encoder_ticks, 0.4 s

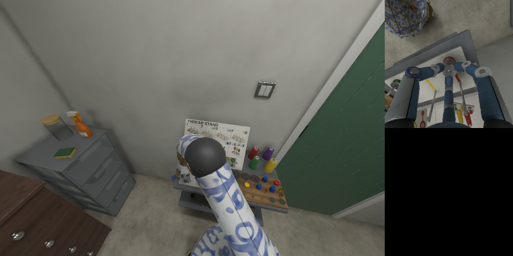R joints -56 42 -15 101 16 39 -8, 394 334 55, -1 -1 -100, 77 64 -1, 22, tips 0 -19 145, 18 10 146, -15 9 145. Torso joints 550. Base. Camera 21 177 784, 73 23 -65, 30 -95 0
1405,2525,1874,3201,2233,2497,1960,22,0,-19,145,18,10,146,-15,9,145,550,0,0,2048

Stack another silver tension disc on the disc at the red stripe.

1410,2537,1879,3201,2236,2485,1957,7,0,-4,138,-4,-2,133,3,2,135,550,0,0,2048
